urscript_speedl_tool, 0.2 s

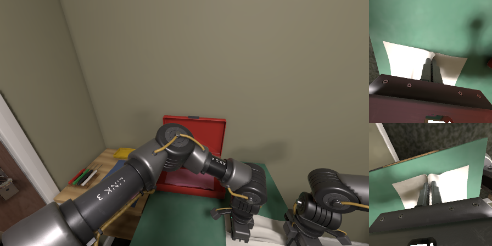R 371 597 234, 0 100 0, -18 0 -98, 7. L 184 597 272, 0 100 1, 18 -1 98, 2. Base. Camera 610, 0 45 89, 100 0 0

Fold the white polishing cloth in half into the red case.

speedl(in_tool([-0.003, 0.003, -0.008, 0.00, 0.00, 0.00]), a=5) # right
rq_move(244) # right
speedl(in_tool([0.000, 0.004, -0.007, -0.01, -0.01, -0.01]), a=5) # left
rq_move(248) # left
set_base([0.000, 0.000, 0.00])
